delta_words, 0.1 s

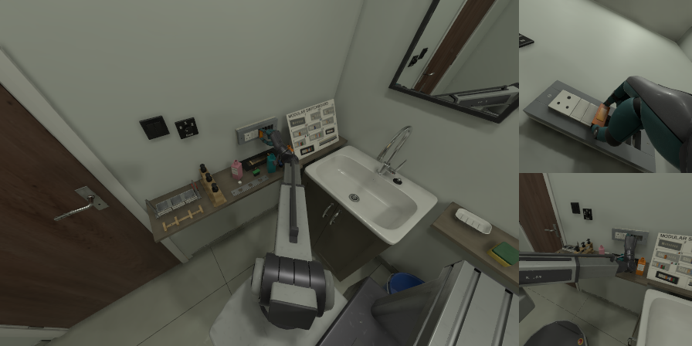R 13 556 847, -77 4 64, -2 -100 5, 20, tips 16 17 122, 15 71 123, 7 33 70, -8 29 65, -17 31 57. Base. Camera 770, 0 72 69, 100 0 0

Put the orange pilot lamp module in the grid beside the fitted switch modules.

R left 2 away 4 tipaway 0 close 15t500521495i503478495m500500500r499500498l501500501 B500500500
